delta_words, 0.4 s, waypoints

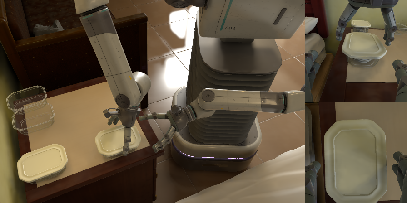R -119 811 583, -31 94 -14, -39 1 92, 126, tips 0 -73 146, 12 72 147, -12 73 146. L -8 815 603, -90 23 -36, -37 0 93, 126, tips 0 75 146, 12 -74 146, -12 -74 146. Camera 1424, 0 73 68, 100 -1 0

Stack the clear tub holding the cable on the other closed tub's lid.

R down 22 tipaway 0t500499499i500500500m500500500 L right 28 up 26 near 2 tipleft 1t500500500i500500500m500501500
